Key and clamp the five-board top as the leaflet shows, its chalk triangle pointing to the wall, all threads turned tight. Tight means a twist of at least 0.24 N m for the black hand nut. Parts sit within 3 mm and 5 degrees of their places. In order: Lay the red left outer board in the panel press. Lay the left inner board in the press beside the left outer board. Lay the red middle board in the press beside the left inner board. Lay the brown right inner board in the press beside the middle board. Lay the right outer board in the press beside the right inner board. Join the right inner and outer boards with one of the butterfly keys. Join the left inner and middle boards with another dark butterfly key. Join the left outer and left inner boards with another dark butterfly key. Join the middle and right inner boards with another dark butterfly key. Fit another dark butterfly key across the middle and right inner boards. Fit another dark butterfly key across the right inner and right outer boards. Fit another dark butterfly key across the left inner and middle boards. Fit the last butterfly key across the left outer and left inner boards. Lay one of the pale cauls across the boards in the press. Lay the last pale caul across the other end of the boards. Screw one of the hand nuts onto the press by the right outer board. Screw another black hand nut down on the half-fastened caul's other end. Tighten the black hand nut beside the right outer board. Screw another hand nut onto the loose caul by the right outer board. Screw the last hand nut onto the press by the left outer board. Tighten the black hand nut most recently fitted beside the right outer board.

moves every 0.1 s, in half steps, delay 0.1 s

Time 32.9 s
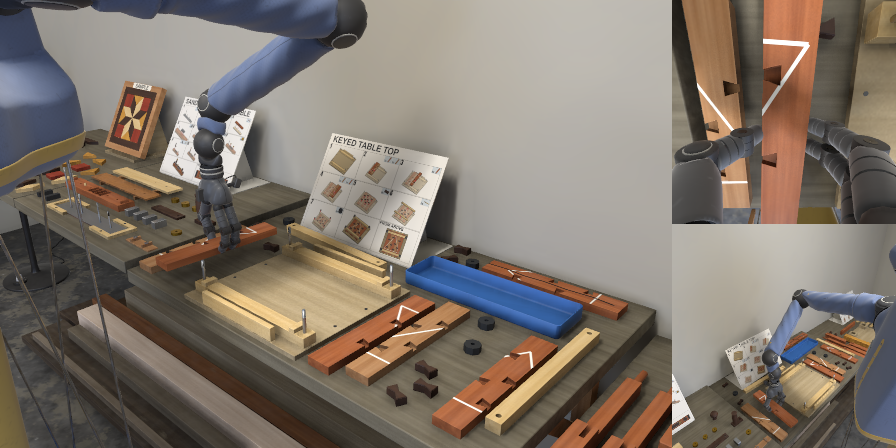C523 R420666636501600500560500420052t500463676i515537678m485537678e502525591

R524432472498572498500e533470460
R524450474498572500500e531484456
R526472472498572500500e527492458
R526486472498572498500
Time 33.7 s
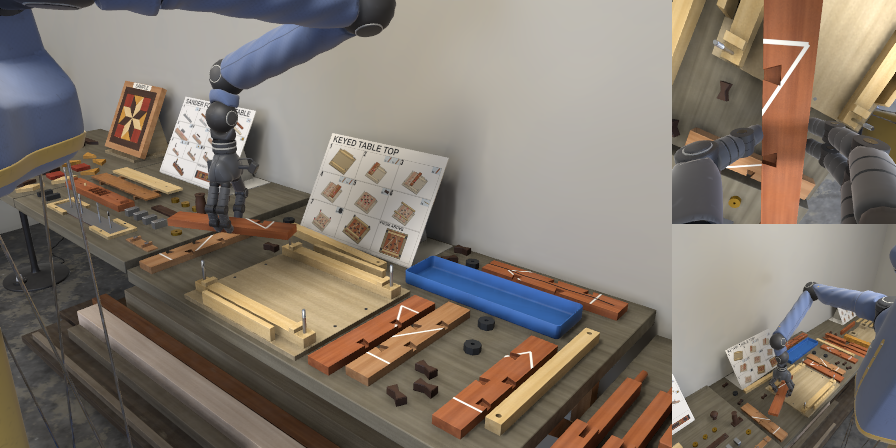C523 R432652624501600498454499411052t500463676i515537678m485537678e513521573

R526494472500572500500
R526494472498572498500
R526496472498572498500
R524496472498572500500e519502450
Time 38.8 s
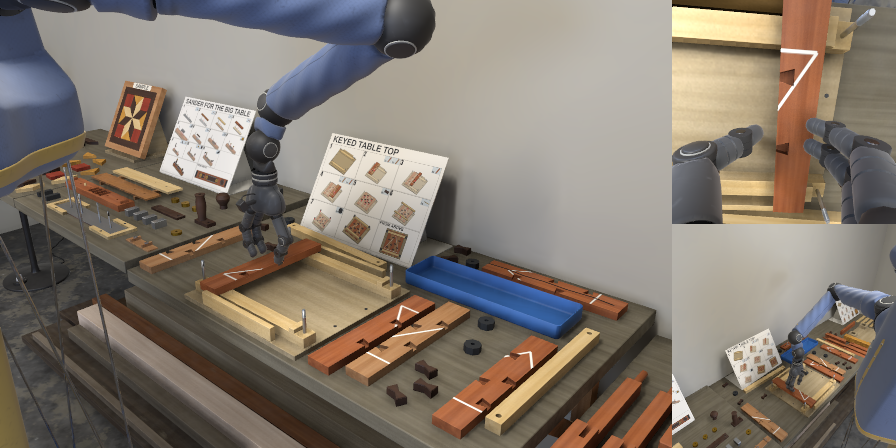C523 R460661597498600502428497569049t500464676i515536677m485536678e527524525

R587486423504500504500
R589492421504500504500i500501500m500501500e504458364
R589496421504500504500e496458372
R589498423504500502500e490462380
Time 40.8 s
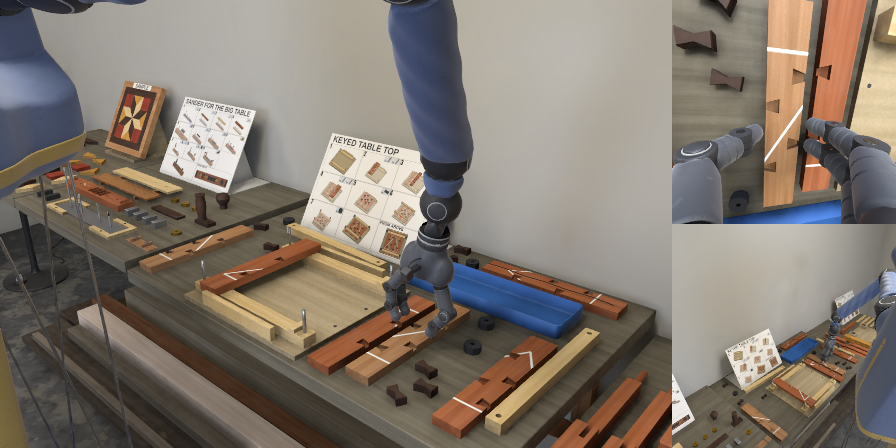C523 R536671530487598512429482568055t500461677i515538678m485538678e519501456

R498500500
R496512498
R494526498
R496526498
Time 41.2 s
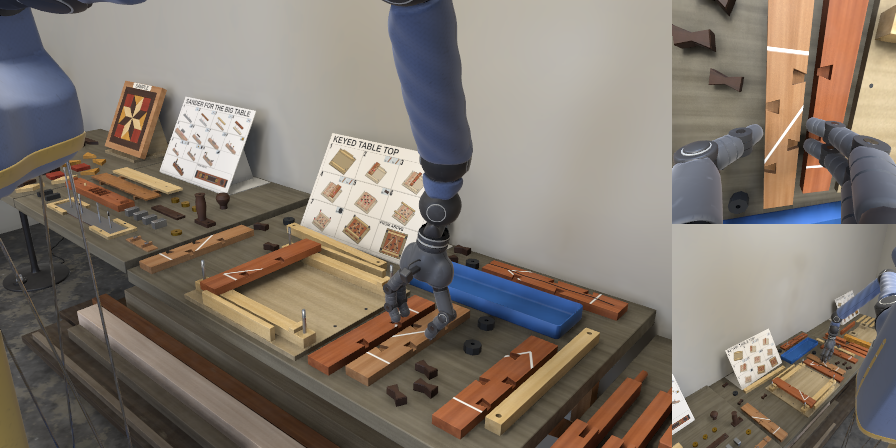C523 R536674530487598512429482568055t500461677i515538678m485538678e520502459

R498520498
R498512500
R498506500t500504500i500496500m500495500
Rt500507500i500493500m500493500
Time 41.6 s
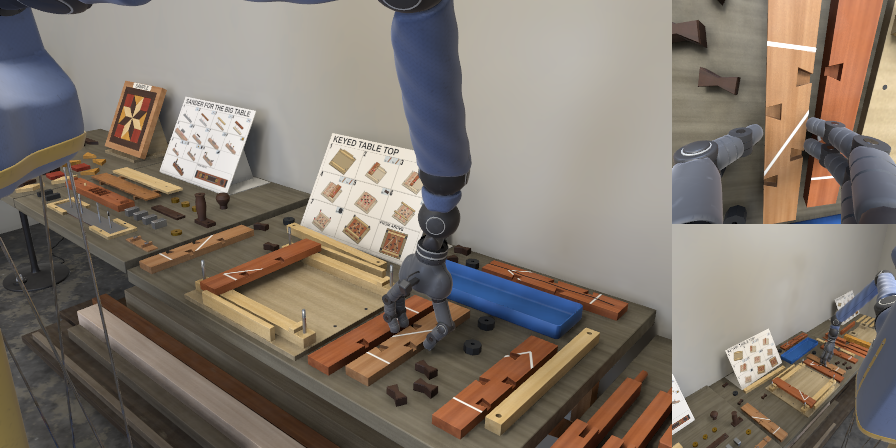C523 R536678530487598512429482568055t500461677i515538678m485538678e521503461

R496498498t500508499i500494499m500494499
Ri500495499m500495499
R498498498500500500500t500508498i500494499m500493499
R498500498t500508498i500494499m500494499
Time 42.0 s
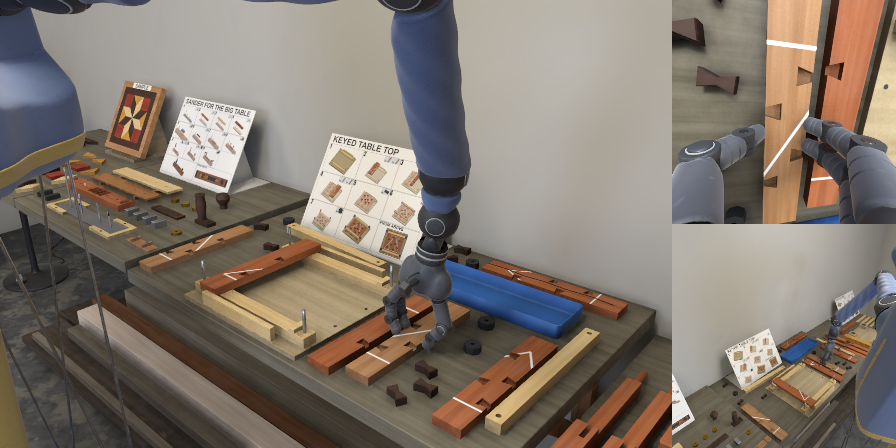C523 R536678530487598512429482568046t500465677i515533678m485533678e521503461

Rt500509498i500493499m500494499
Rt500510498m500493499
Ri500492499m500492499
R496496498t500511497i500491498m500491498
R494486500
R488470506t500513497i500489498m500490498
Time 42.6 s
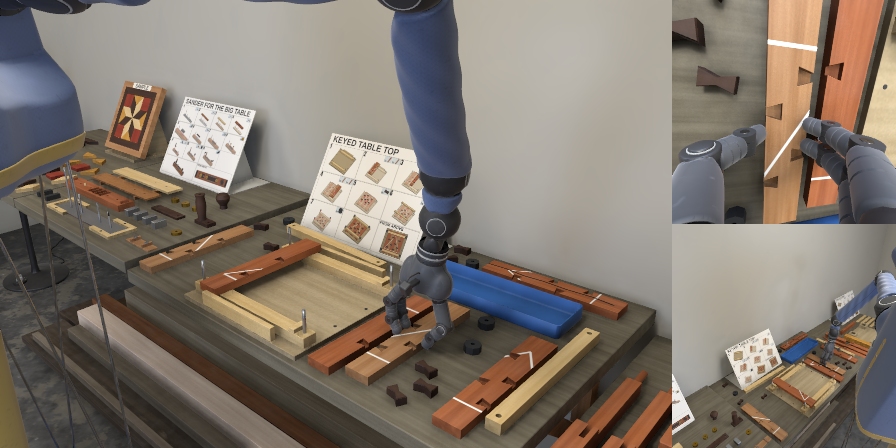C523 R536678530486598512429482568045t500466676i515533678m485533678e520503461

R474444520500500500500i500489497m500489497
R458424535t500514496i500488497m500488497
R441418549500500502500
R429420559502500504500t500515496i500487497m500487497
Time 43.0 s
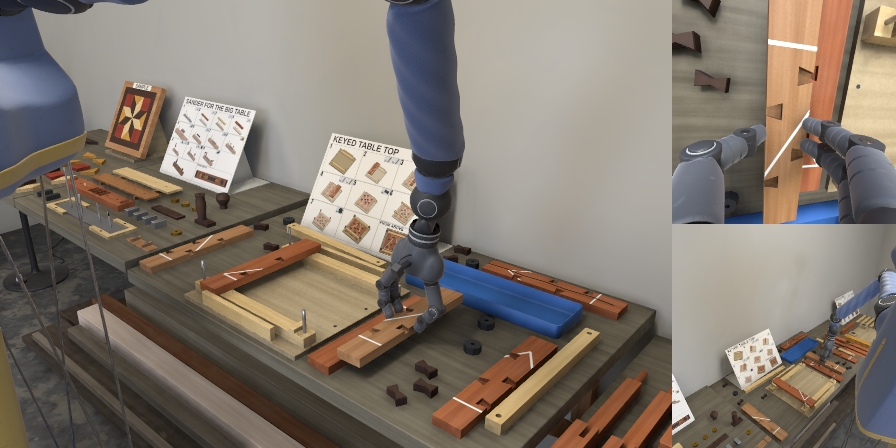C523 R529665536487598512429482568044t500467676i515533678m485533678e518499454

R425426565t500516495i500486496m500486496e498502490
R423436567500500504500e500510506
R417452571t500517495i500484496m500485496
R413472571500500504500
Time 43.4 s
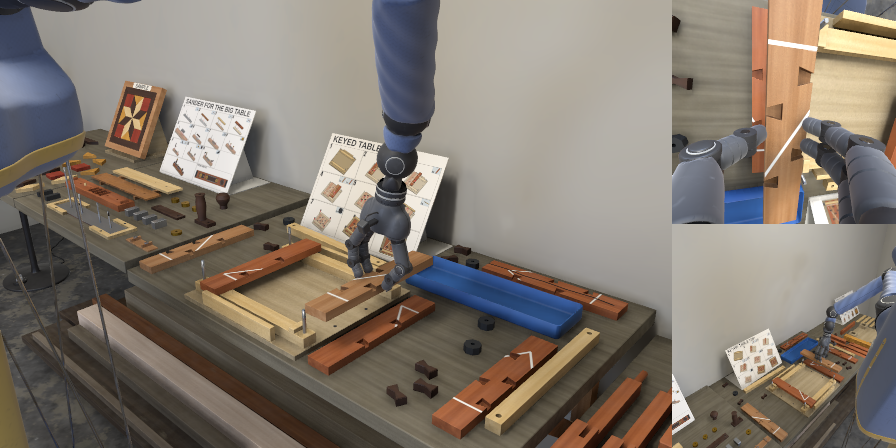C523 R513651550485598513429480568044t500467676i515533678m485533678e518499455

R409490577502500504500t500519494i500483495m500483495
R407506577502500504500
R407516575502500504500t500520494i500482494m500482495
R407520575
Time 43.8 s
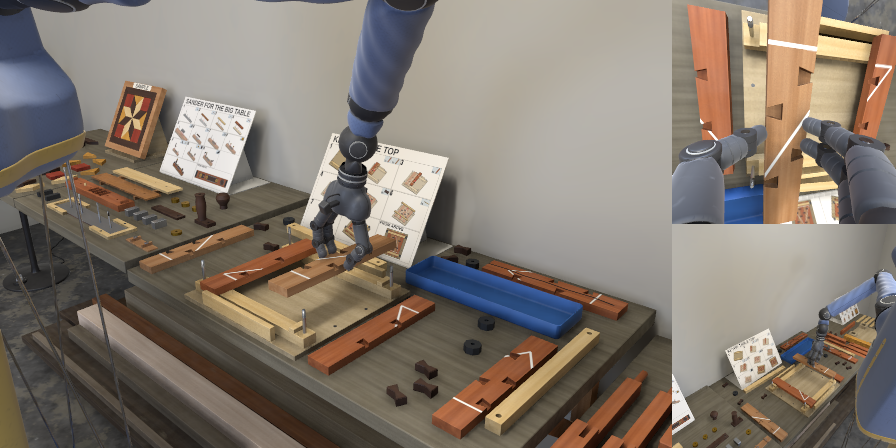C523 R493650567483598514430479568044t500467676i515533679m485533678e524505471

R409524573502498504500t500521493i500480494m500481494
R411526571
R415526569502500502500t500523493m500480494e513538594
R427524559502500502500i500479493m500479493e507532588
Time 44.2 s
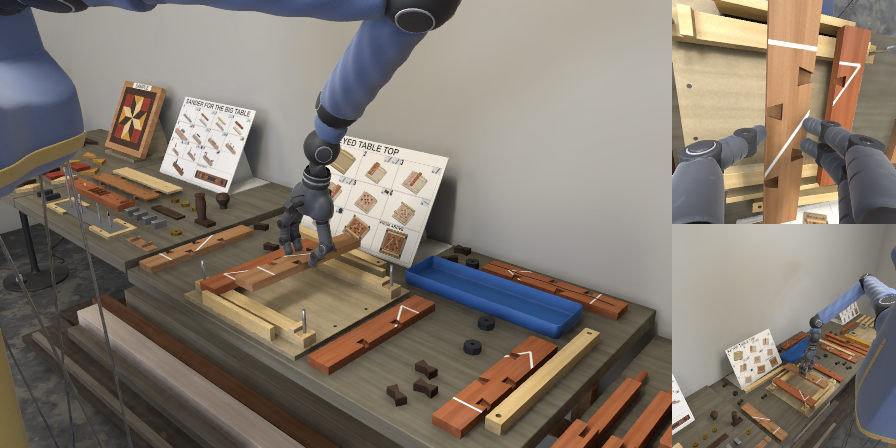C523 R473657584481597514430477567043t500467676i515533679m485533678e528515492

R449518541t500524492i500478493m500478493e503524560
R470512520e500516530
R486504506t500525491i500477492m500477492e500506510
Re500500500
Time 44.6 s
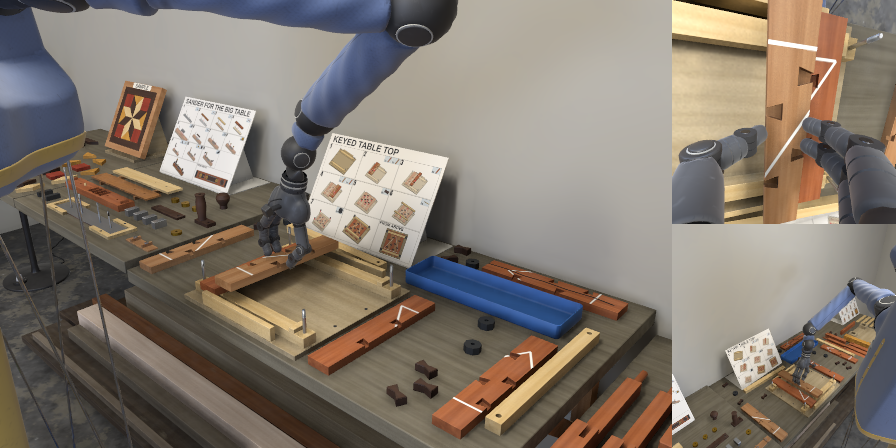C523 R464662592481597515430476567043t500467676i515533679m485533678e528519502

Rt500527491i500475492m500476492
hold
R498498500502500502500t500528490i500474491m500475492
R500508498504500504500
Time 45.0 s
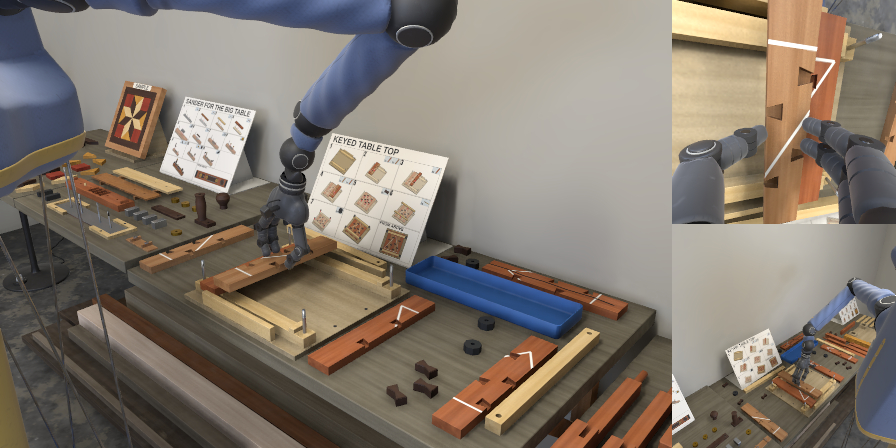C523 R464662592480597515430475567043t500468676i515533679m485533678e528519502

R500518498504500504500t500529489m500474491
R498516498502500504500
R496506500
R496504500
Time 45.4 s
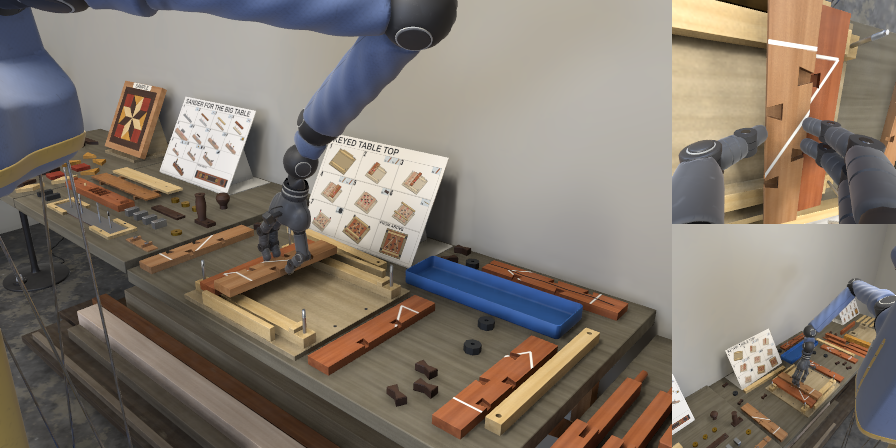C523 R464666592477596517431472567043t500468676i515533679m485533678e528520502

R496508500
R500504502
R502500504
R500500502502500498500
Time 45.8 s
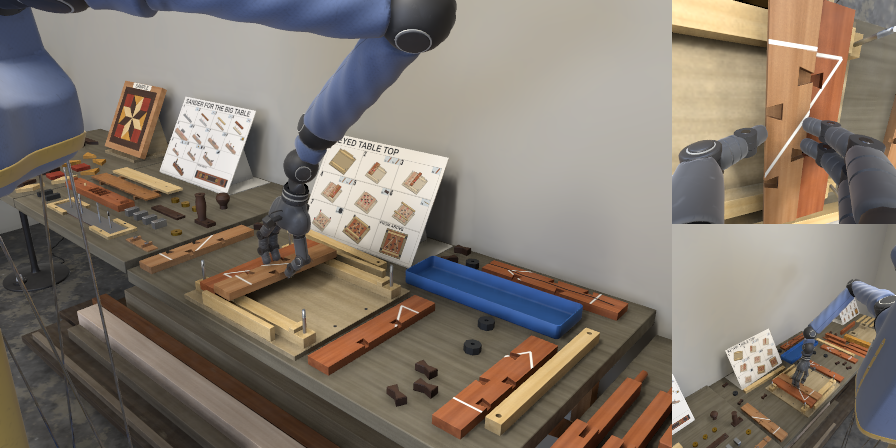C523 R464667593477596517431472567043t500468676i515533679m485533678e528521503

R498500498504500498500
R498500498504500498500
R498502498502500498500t500528490i500473490
R498500498502500498500
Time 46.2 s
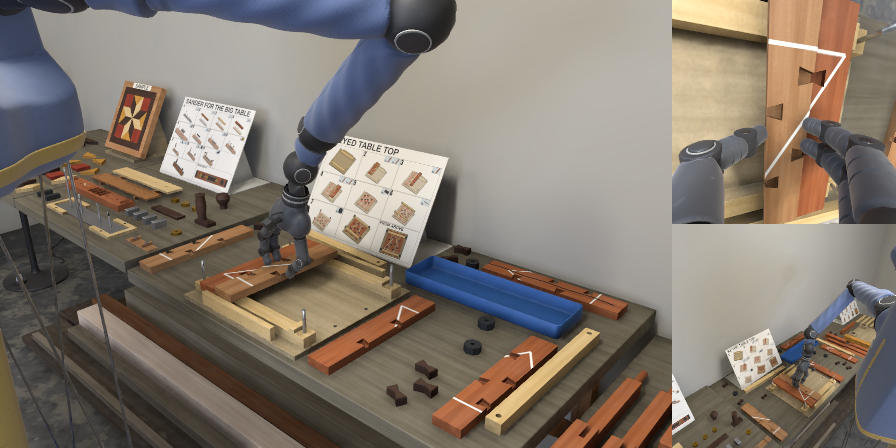C523 R464668593479596519431472566043t500468676i515533679m485533678e528521502

hold
R498496498
hold
R498498498t500522494i500479494m500480494
Rt500507498i500493498m500493498
Rt500499500i500501500m500501500
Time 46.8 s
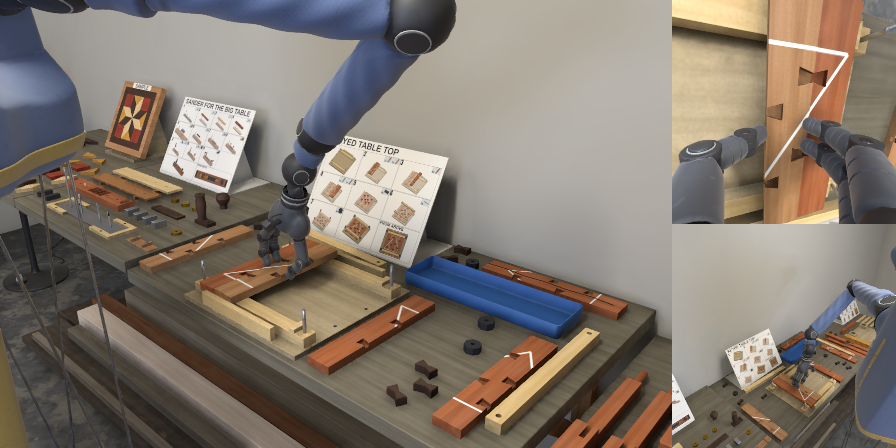C523 R464669593479596520430472566043t500468676i515534679m485534679e528521502

Rt500498500i500502500m500502500
Rt500497500i500504500m500504500
Rt500495500i500505500m500505500
hold
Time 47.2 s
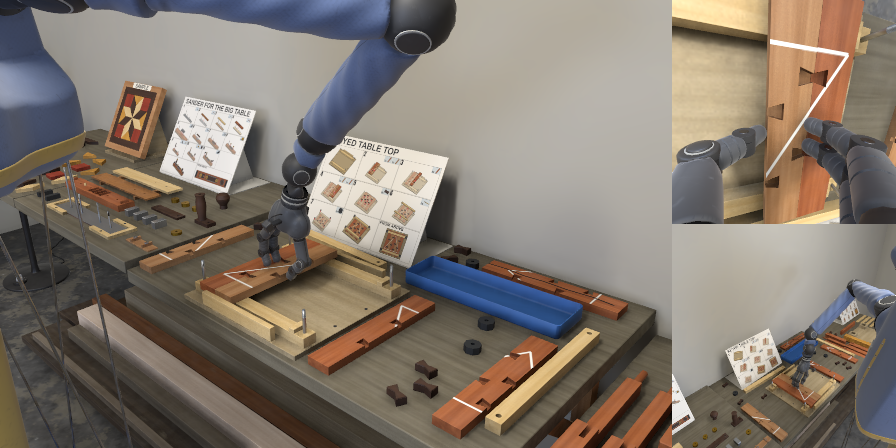C523 R464669593479596520430472566050t500464676i515537679m485537679e528521502

Rm500502500
Rt500498501i500500499
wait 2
R498484498
R502468496
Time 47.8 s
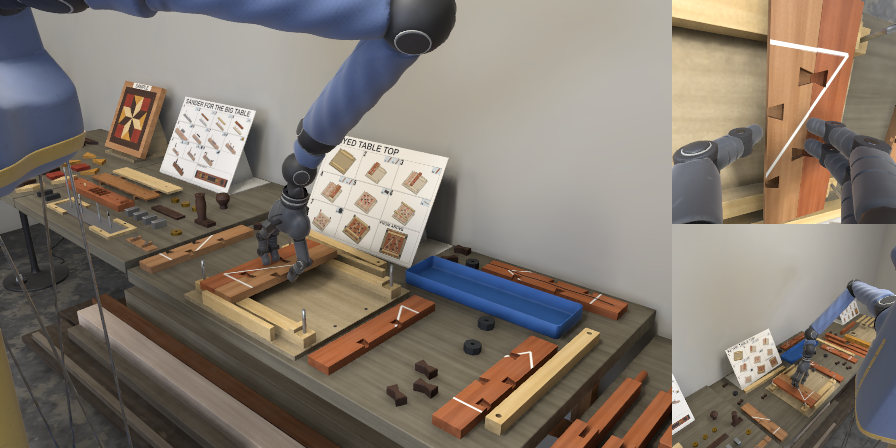C523 R464669593479596519430472566056t500461677i515538678m485539679e528521501

R516458482
R532456468498500498500
R555464449
R569476435
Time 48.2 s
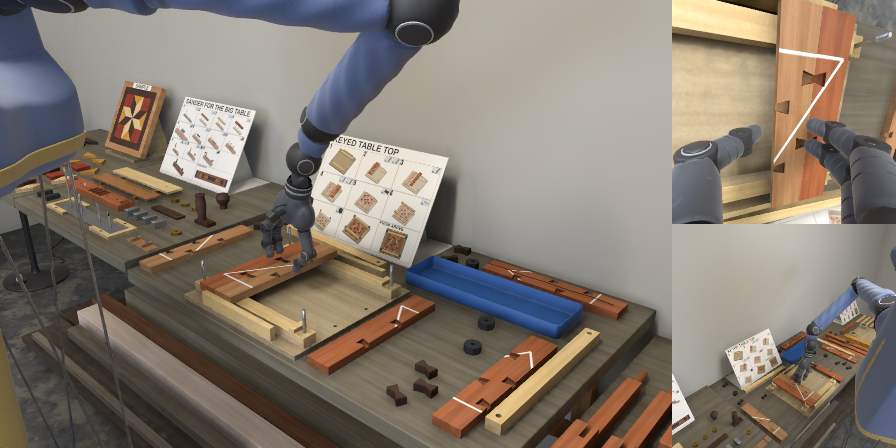C523 R469660588480596519430473566056t500461677i515538678m485539679e527514489

R581486423498500498500
R583490421
R585492421498500498500
R583494421
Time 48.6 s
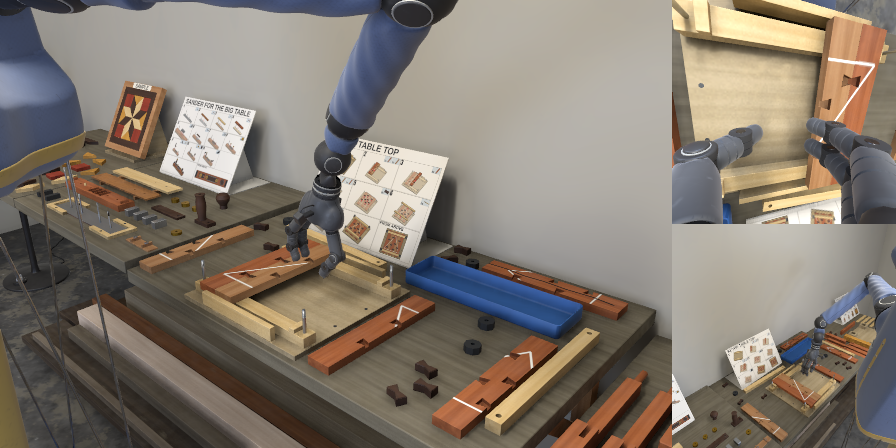C523 R488658571481596518430474566056t500461677i515538678m485539679e524506470

R583496421498500498500
R583496421498500498500
R585498421
R585500423498502496500e481490450
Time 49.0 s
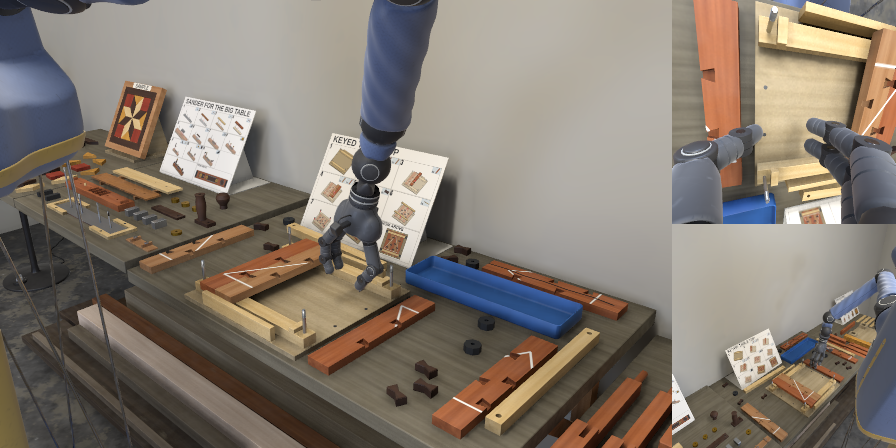C523 R507657553481597517430475567056t500461677i515538678m485539679e519499457

R585502421e481492456
R585504419498500498500e486492468
R583506419496500498500
R583508421498500496500
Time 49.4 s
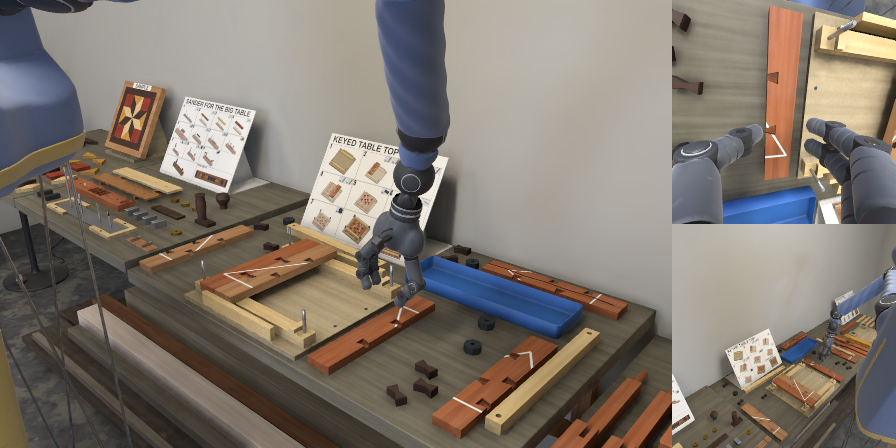C523 R529659533483597515430477568056t500461677i515538678m485539679e515496449

R585510421498500496500
R583510423498500496500
R583512419e502504504
R583514419498500496500e504510508
